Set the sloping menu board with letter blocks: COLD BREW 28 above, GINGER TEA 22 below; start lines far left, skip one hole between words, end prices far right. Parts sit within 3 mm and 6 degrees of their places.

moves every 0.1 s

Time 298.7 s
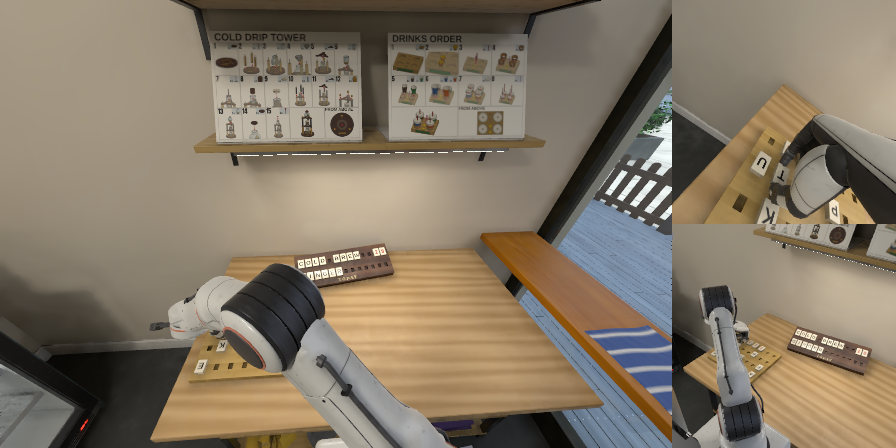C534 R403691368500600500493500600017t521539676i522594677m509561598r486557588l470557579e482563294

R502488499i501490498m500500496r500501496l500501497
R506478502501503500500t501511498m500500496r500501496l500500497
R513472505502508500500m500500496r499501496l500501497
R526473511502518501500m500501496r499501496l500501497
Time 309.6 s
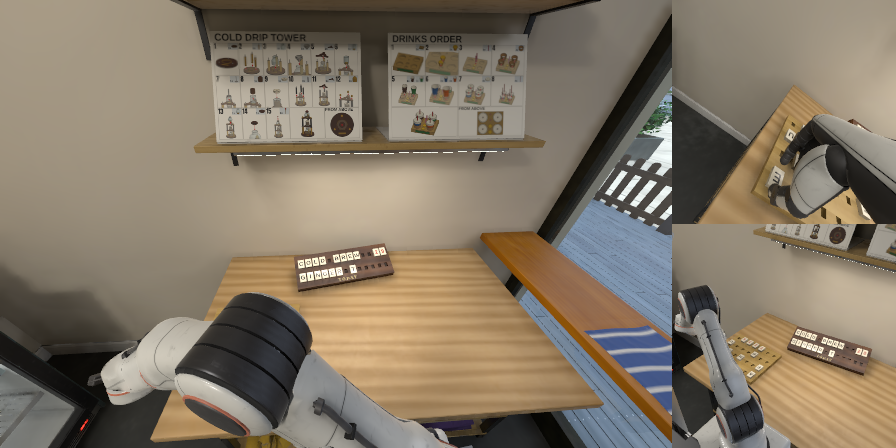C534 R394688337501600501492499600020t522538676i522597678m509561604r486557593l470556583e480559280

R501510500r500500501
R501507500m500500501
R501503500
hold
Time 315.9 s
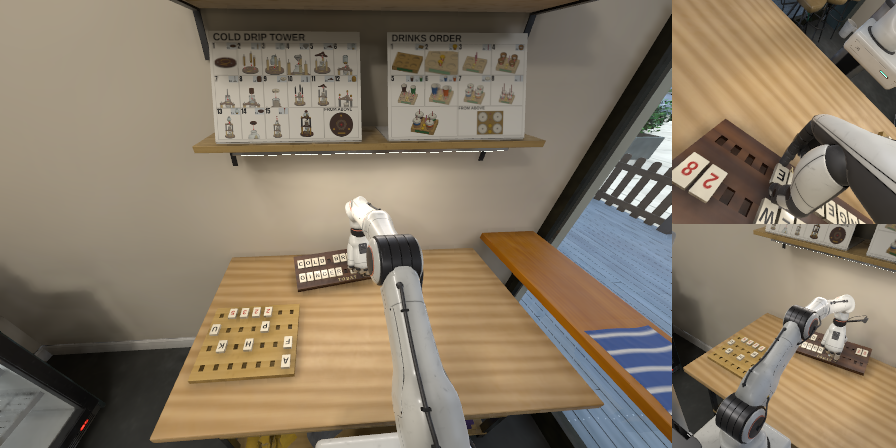C534 R527684435491592539522540411018t521539676i522593678m510564589r486560580l469559572e530582339

hold
hold
Rt501510498i501492498r500501499
Rt500503499i500497499r500501500
Rt500499500i500501500r500499500
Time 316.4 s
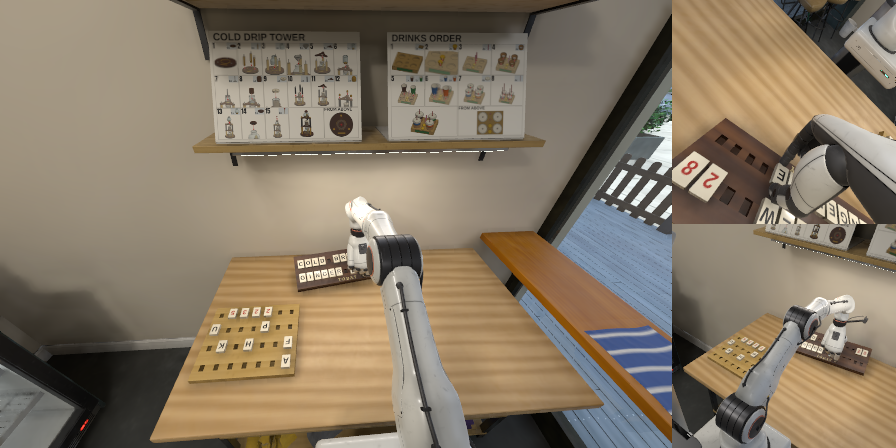C534 R527685435491592539522540411018t521539676i522593678m510564589r486560579l469559572e530582339

Rt500499500i500501500r500499500
Rt500498500i500502500
Rt500498500i500502500
Rt500496500i500504500
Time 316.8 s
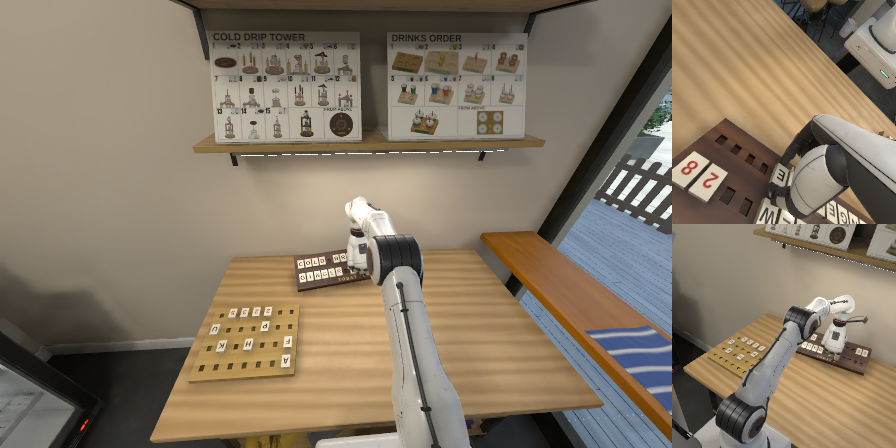C534 R527685435491592539522540411023t521536677i521596678m510564589r486560580l469559572e530582339

Rm500499504r500499502l500499502
Rm500498506
Rr500499503l500499502
R501498499t500498500m500500503r500499503l501500502
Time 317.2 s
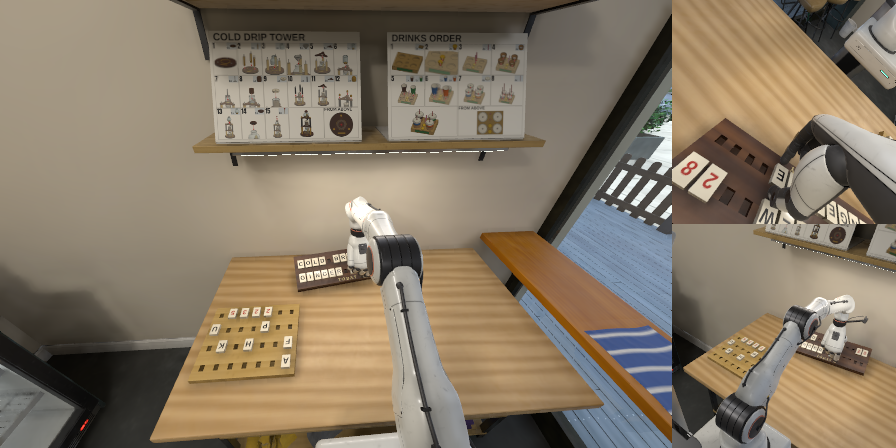C534 R527685435491592539522540411025t521534676i521599678m510562595r486558582l469558574e530582339

R501494497l501500502
R501489494t501497500r500500502l501500502
R498482487500496498500t500499500l500499501
R494478479499490495500m500500503r500500503l500499503
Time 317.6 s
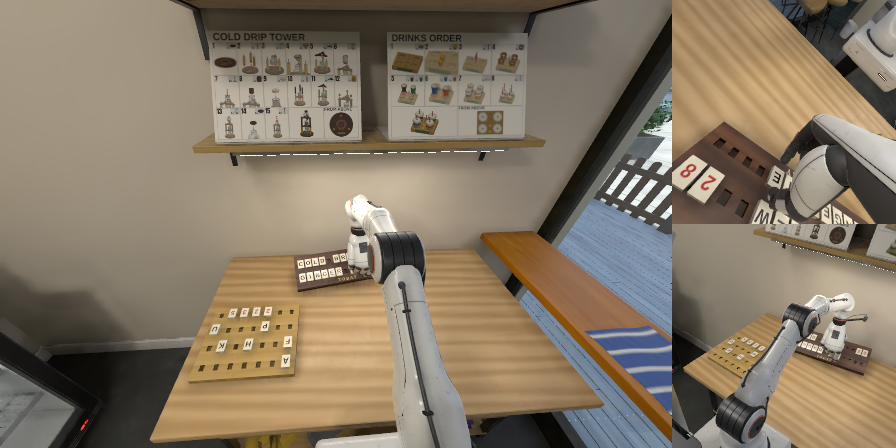C534 R527681432491592539525540412028t521532676i521599678m510563596r486558585l469558577e530577336

R484479469499480491500t500501500r500499506l501498504
R476484461498471487500i500501500m499500503r499499506l501499506
R469488457497466484500m499500503r499500503l501499504
R466491455497463483500m500500503r500500503
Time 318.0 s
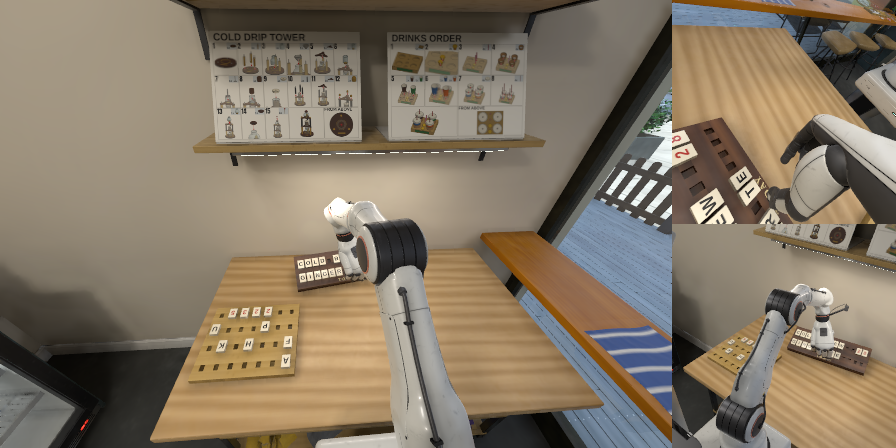C534 R518673417491594534563532429027t521533676i522600678m509562600r486557591l470556583e522562323

R466494455497461484500m500500503r500500502l500500502
R467496455496461485500m500500503r500500502
R466497455496460486500m500500503
R465498456496460487500m500500503
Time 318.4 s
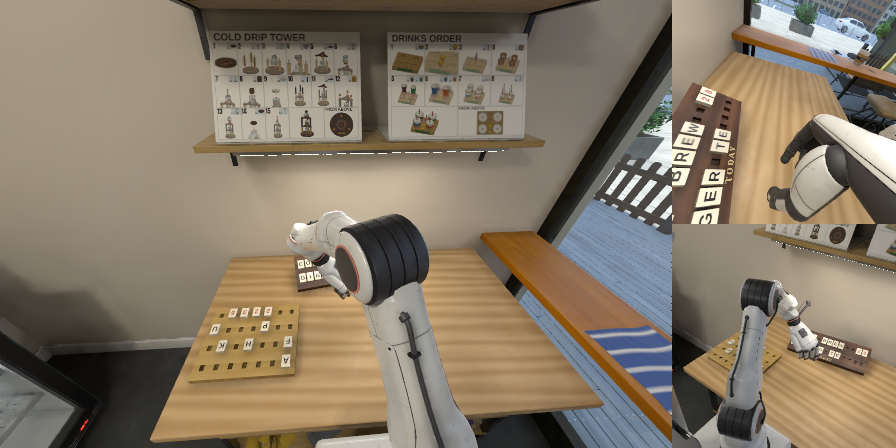C534 R503671397494596526597511480027t521533676i522601678m509562603r486557594l469556585e514550305

R466499456496461488500
R467500456496460489500
R467501456496459490500
R467501456495459492500
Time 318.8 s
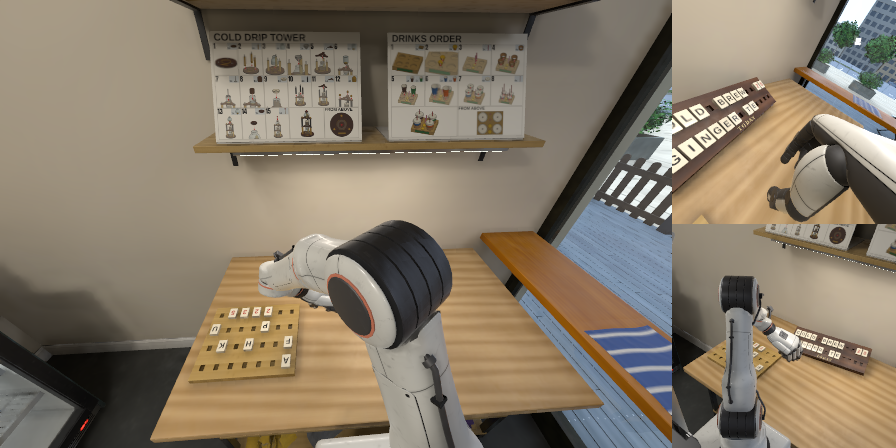C534 R488672378498598518591494541027t521533676i522601678m509562605r486557594l469556585e513543289

R467502457495460493500
R467503458495459494500
R467505458494458496500
R467507458494458497500
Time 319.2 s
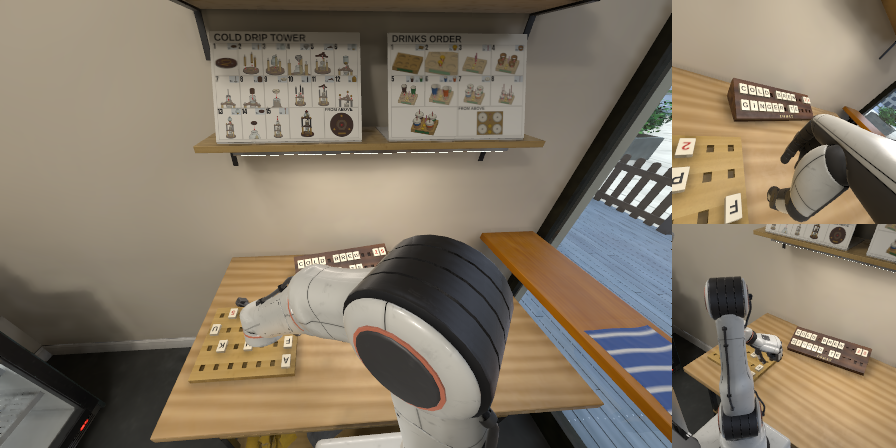C534 R473673359500600510548491587027t521533676i522601678m509562605r486557594l469556585e519538276

R469510461494461498500
R472513465494465499500
R480519474495474500500
R488522484497485501500
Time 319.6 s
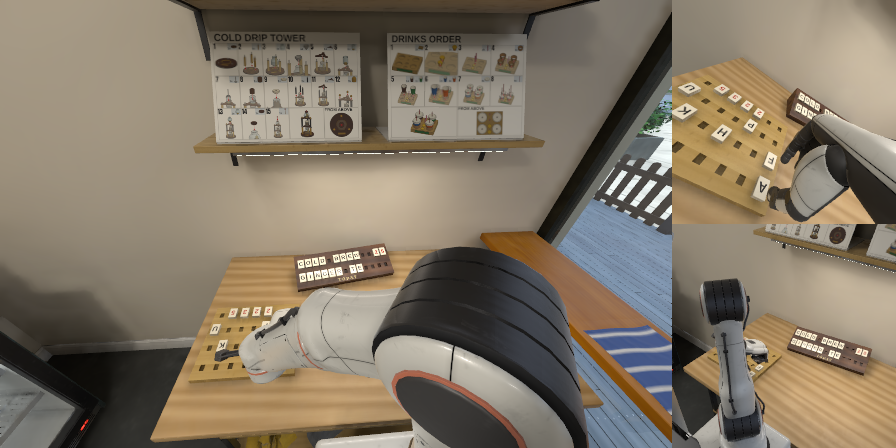C534 R462678345502600504501496600027t521533676i522601678m509562605r486557594l470556585e522537272

R495518493498493502500
R499512499
R501506501
R501502501
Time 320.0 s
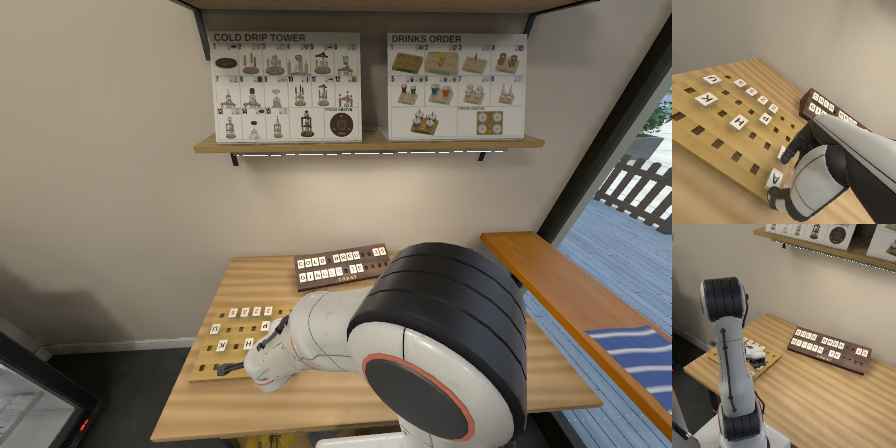C534 R460686341501600501491499600027t521533676i522601678m509562605r486557594l469556585e518538275

hold
hold
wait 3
R502500501
hold
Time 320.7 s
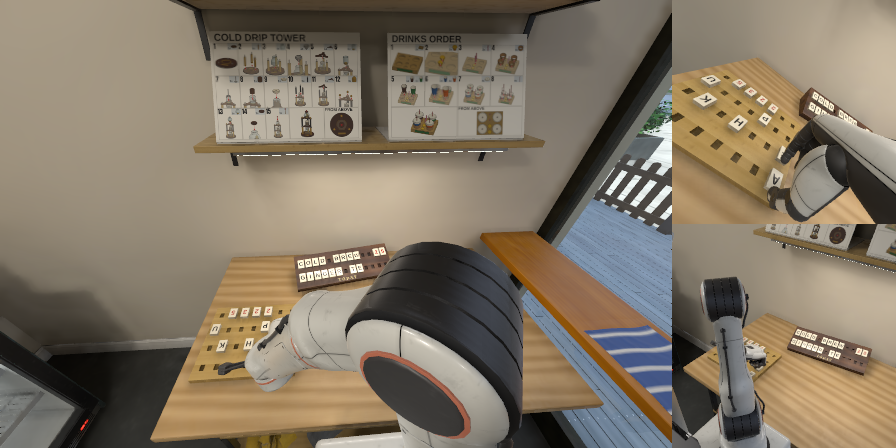C534 R460686342500600501492499600027t521533676i522601678m509562605r486557594l469556585e518538275

hold
hold
R501500498t500501500i500499500
R501501497t500505499i500495499m500500499r500500498l501500499
R501502498t500501500i500499500m500500501r500501500l501500500
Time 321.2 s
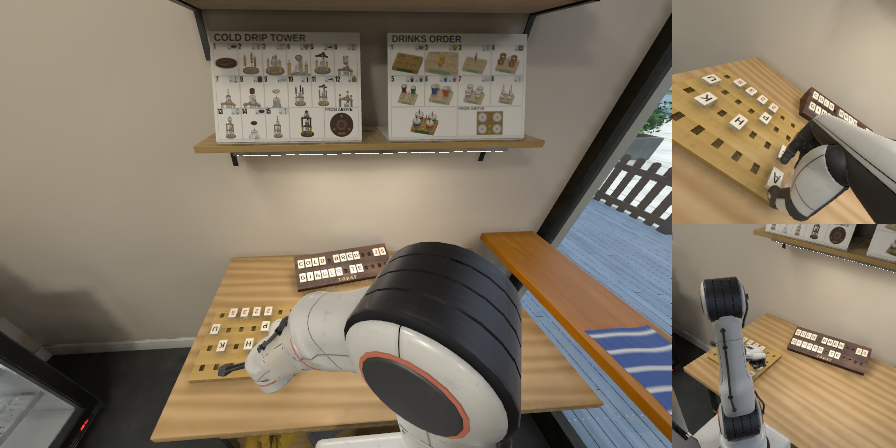C534 R460687341500600501492499600023t521536676i522598677m509562605r486557593l470556584e518538275

R501503499t500504499i500495499m500500499r500500499l500500499
R501507500t500498501i500500501m500500501r500500501l500500501
R501510500t500501500i500498500m499500500l501500500
R501510500t500498501i500502501l500500501
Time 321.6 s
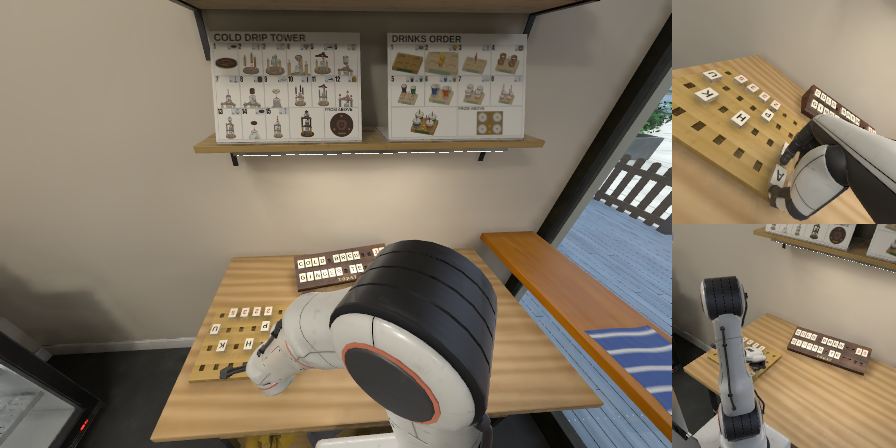C534 R460690341500600501492499600023t521535676i522598678m509562605r486557594l470556584e515539277

R501507500m500500501
Ri499501500
R502503499
hold
Rt500498500l501500500
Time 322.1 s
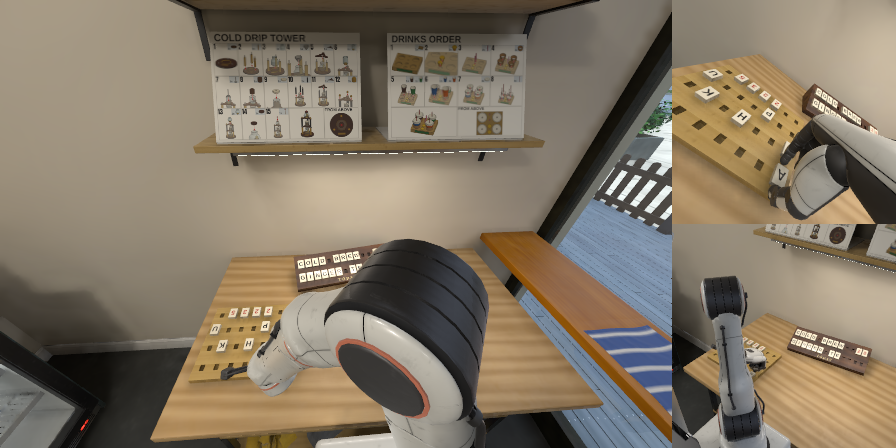C534 R460691341500600501492499600022t521536676i521598678m509562606r486557594l469556585e514539277

Rt500501500i500498500
Rt500507500i500492500
Rt500501500i500499500
Rt501507499i501493499m500500498r500500498l500500498
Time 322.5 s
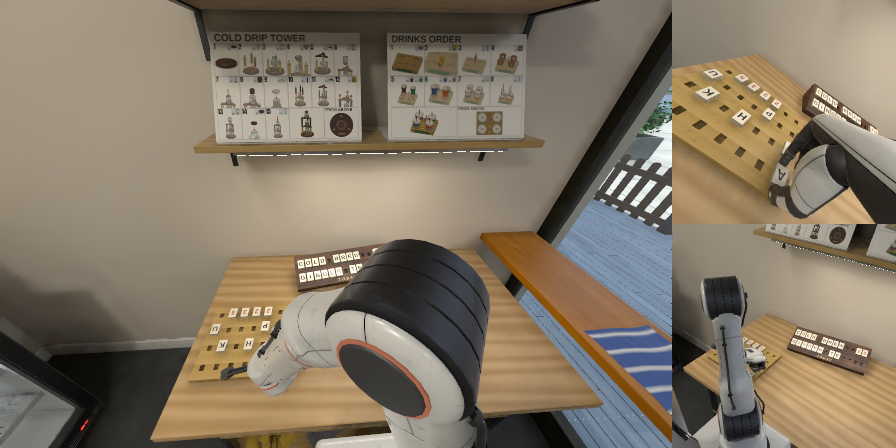C534 R460691341500600501492499600020t521537676i522595678m509562606r486557594l470556585e514539277

Rt501512497i501489497m500499495r500500496l500500496
Rt501514497i501488497r500500496l501500496
Rm500500495r500500496l501501496
R501501500m500500495r500500496l501501496
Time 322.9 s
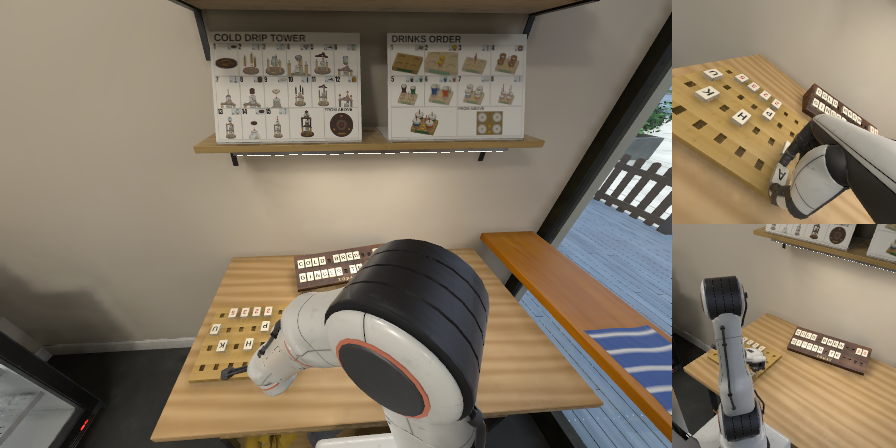C534 R460691341500600501492499600017t521538676i522593678m509561599r486557588l470556580e514539277

R501498500r500501496
R501494500m500500496r500501496l500501497
R502489501501501500500m500500496r500501496l500501497
R505480503501504500500
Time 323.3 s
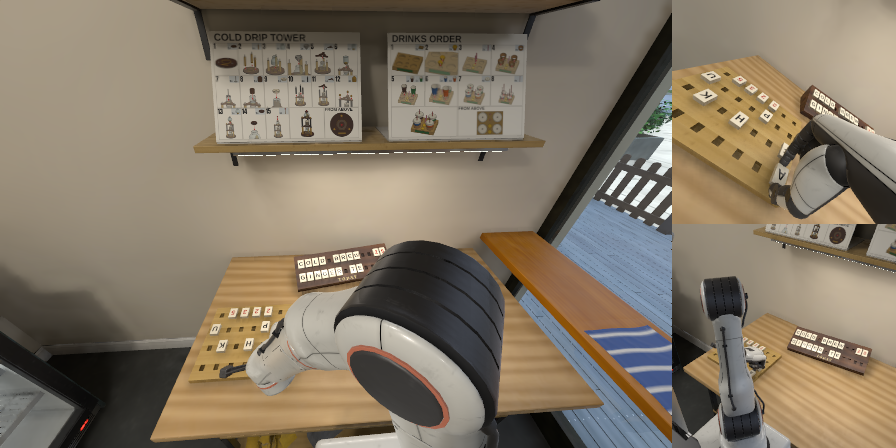C534 R460689341500600501492499600017t521539676i522593678m509561595r486558584l470558576e516539276

R509473508501508500500m500501496r499501496l500501497
R518472520502520501500
R529476532504531502500
R536481539504538503500m500502498r500502499l500501499
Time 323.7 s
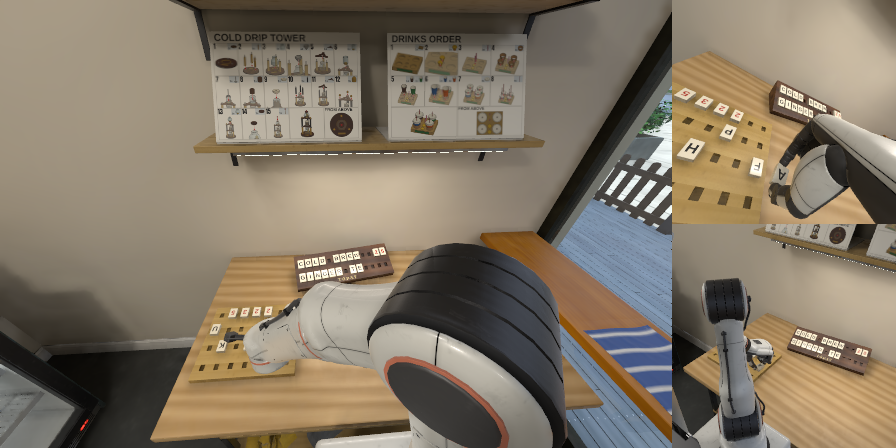C534 R469677352498600506528495596018t521539676i521593678m510562591r486559580l469559573e522537273

R539485541504541503500
R540488543505543504500
R540491544505543504500
R539493543505542505500
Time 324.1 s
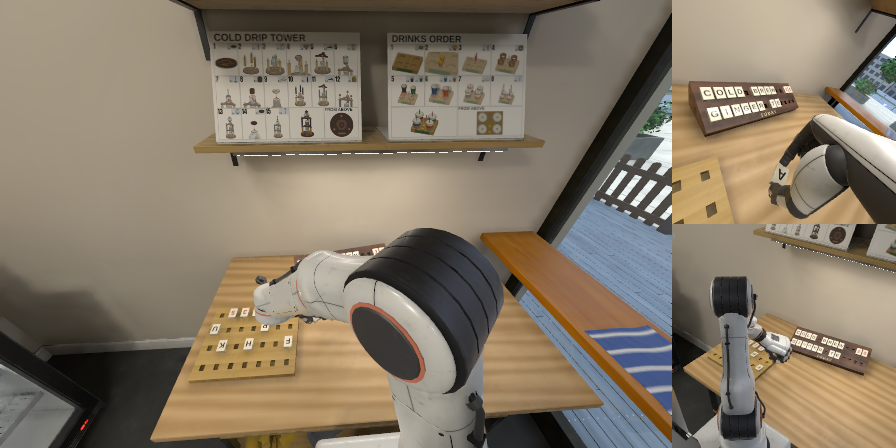C534 R486672371497599514580495560018t521539676i521593678m510564589r486560580l469560572e518539282

R540494543505543506500
R540495543505542507500
R540496543504542508500
R540497544504542510500
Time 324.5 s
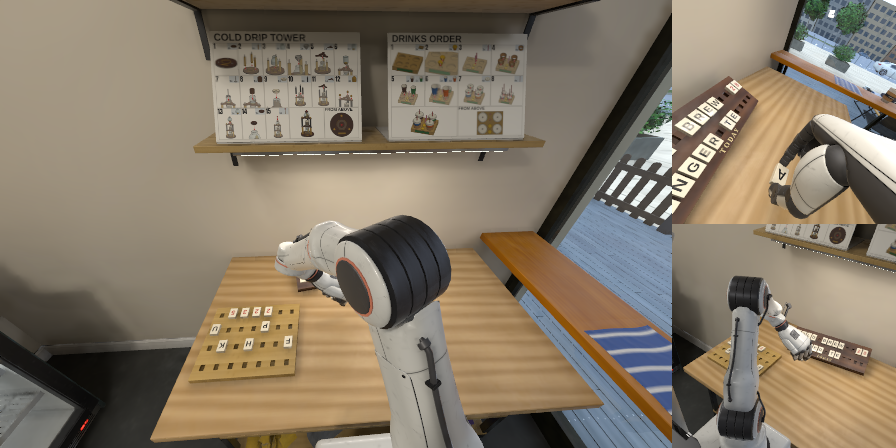C534 R502670391495597522600505500018t521539676i521593678m510564589r486560580l469560572e515545297

R540498544504541511500
R540499544504540511500
R540500544504539512500
R539501544504539514500
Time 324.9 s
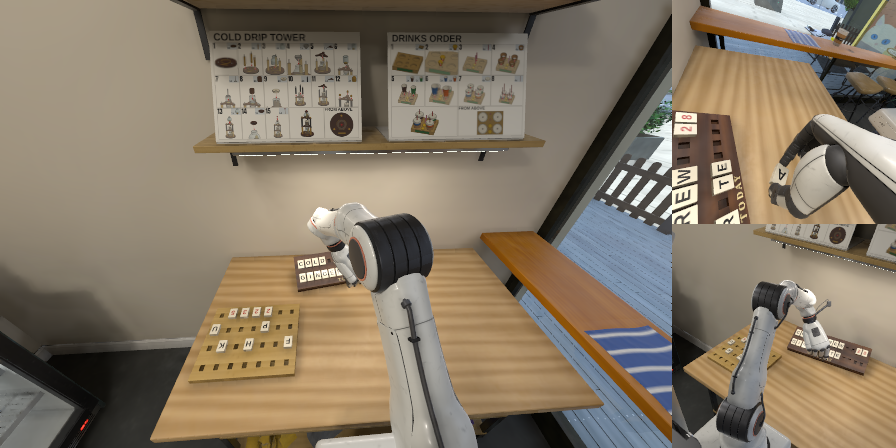C534 R519670410494595530579523443018t521539676i521593678m510564589r486560580l469560572e519555315

R538503543504538515500
R537505543504536515500
R533509539503531515500
R525514534503524512500
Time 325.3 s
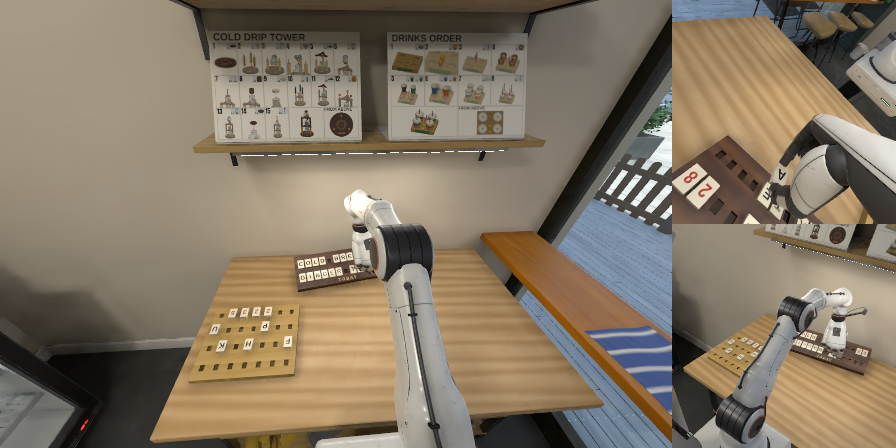C534 R532673427492593536538536415018t521539676i521593678m510564589r486560580l469560572e530570332

R515518526503515508500
R506516516503507504500
R501512507
R498505502
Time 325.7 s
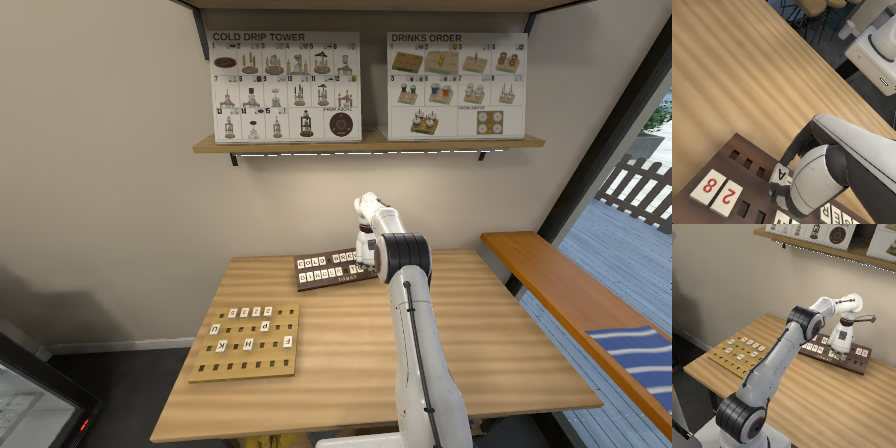C534 R535680435491592539522540411018t521539676i521593678m510564589r486560580l469560572e534580338

hold
hold
hold
hold
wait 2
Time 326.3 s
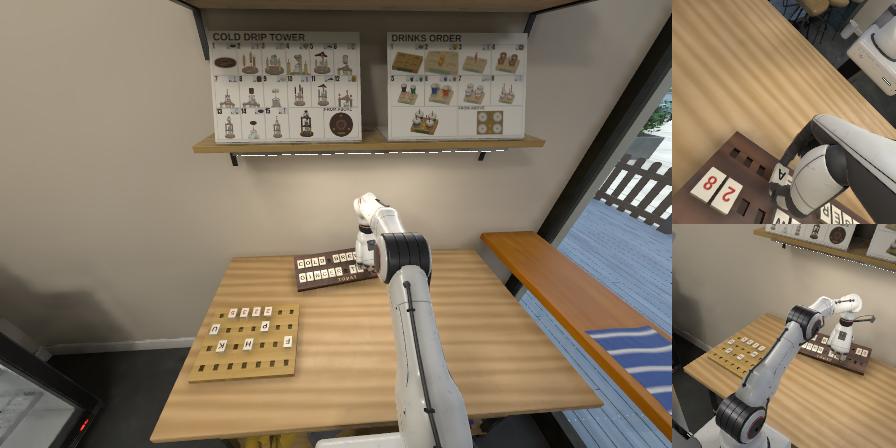C534 R535680435491591540523541411018t521539676i521593678m510564589r486560580l469560572e533580338

R500499498
hold
hold
Rt500512498r499501499
hold
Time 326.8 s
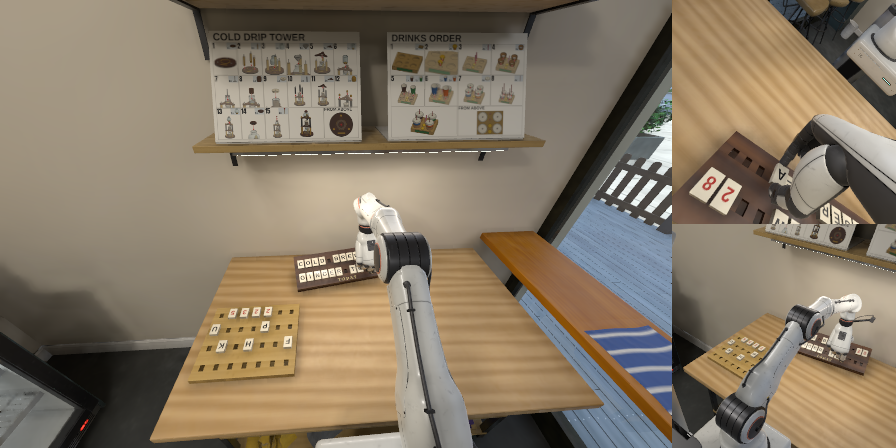C534 R535680435491591540523541411018t521539676i521593678m510564589r486560580l469560572e533580338

hold
hold
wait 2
R500502500
R500504502499500500500
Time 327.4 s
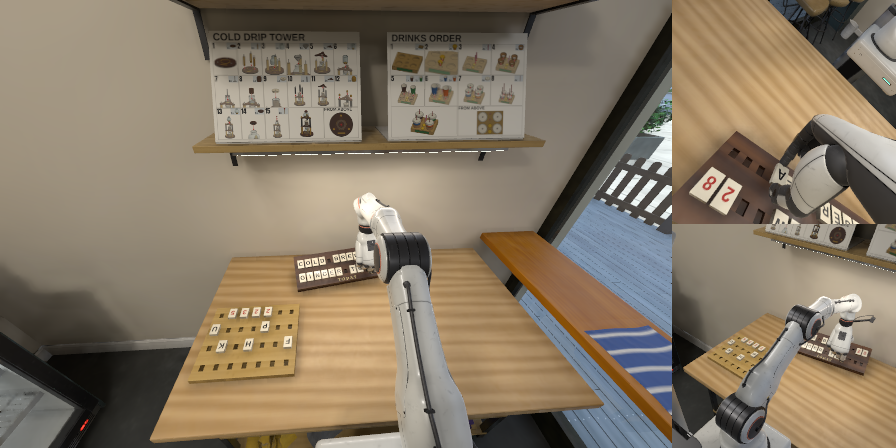C534 R535681435491591540523541411018t521539676i521593678m510564589r485561579l469560572e533580338

R500507503
R499508502
R499506501
R500503501
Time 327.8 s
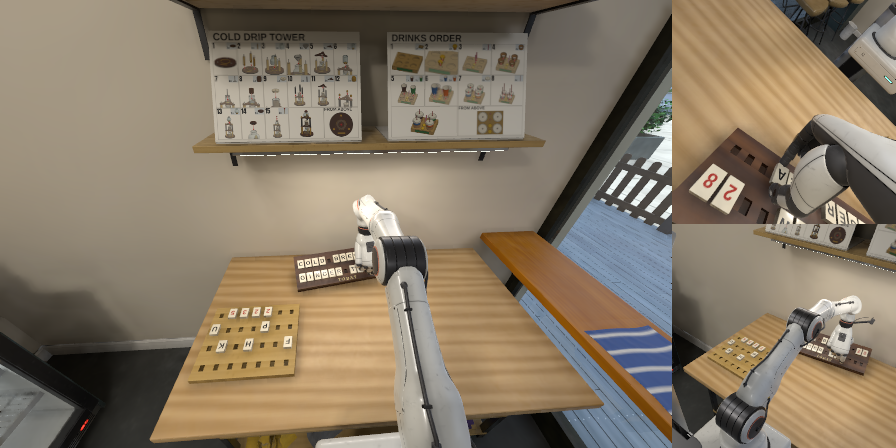C534 R535684437491592539523540411018t521539676i521593678m510564589r485561579l469560572e533584340

hold
hold
hold
Rt500506499i501495499
Rt501500500i500499500
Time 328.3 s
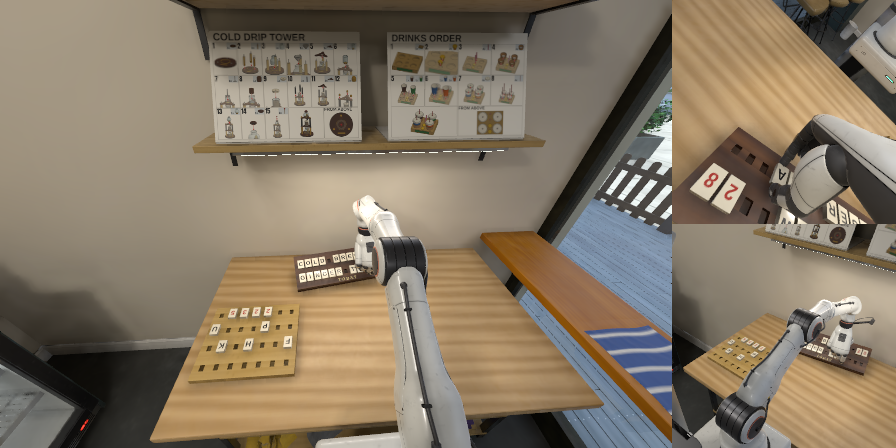C534 R535685437491592539523540411019t521539677i521593678m510564589r485561579l469560572e533584340

Rt500499500i500501500
Rt500498500i500501500
Rt500498500i500502500
Rt500498500i500503500
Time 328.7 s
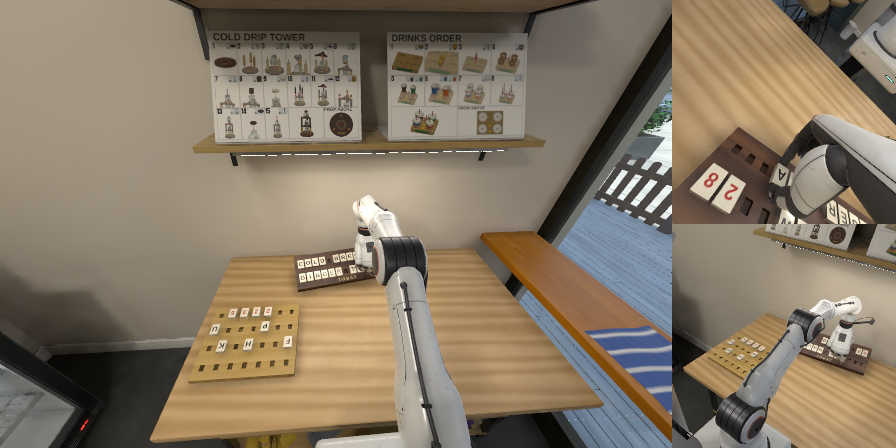C534 R535685437491592539523540411022t521536677i521595678m510564589r485561579l469560572e533584340

Rt500497500i500504500
Rt500497500m500499504r500499502l500499502
Rm500498509r501495505l501497507
Ri500501500m499497511r500498508l501498505
